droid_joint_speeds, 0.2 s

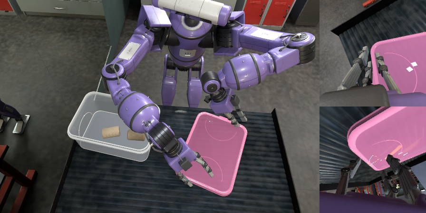R joints 112 48 -71 67 110 -61 8, 754 49 63, 21 57 -79, -58 73 38, 72. L joints 138 67 -105 125 -89 103 -28, 493 224 58, 17 60 -78, 95 -31 -3, 17. Torso joints 446. Camera 1069 -71 932, -58 -5 -81, -9 100 0

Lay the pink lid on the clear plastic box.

[0.16, 0.33, -0.02, 0.36, -0.08, 0.01, 0.54, 0.46, 0.21, 0.15, 0.14, -0.06, 0.01, 0.09, -0.59, 0.89, 0.008]
